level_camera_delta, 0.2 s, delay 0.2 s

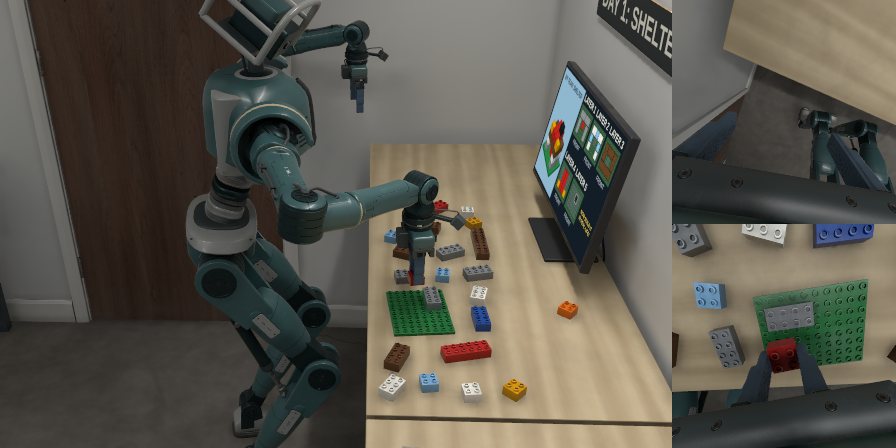R 166 861 1371, 1 100 0, 13 0 -99, 31. L 55 732 2143, 1 100 0, 13 0 -99, 110. Base. Camera 934, 0 47 88, 100 1 0

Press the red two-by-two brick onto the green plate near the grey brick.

R502513456499509500469 L500500500 B500500500
